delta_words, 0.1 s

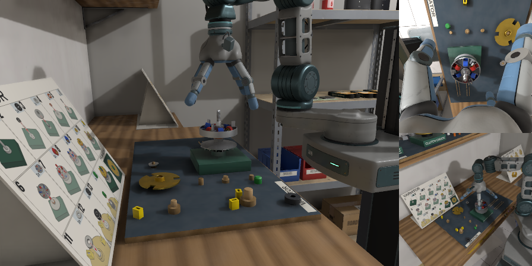R 52 99 749, 0 100 0, -79 0 61, 160, tips 0 -93 157, 123 0 139, 0 93 158, -123 0 139. Base. Camera 1154, -1 24 97, 100 2 0

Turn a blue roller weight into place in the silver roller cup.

R left 4 away 5 ccw 5 close 16t500512500i501500499m500489500r499500499 B500500500
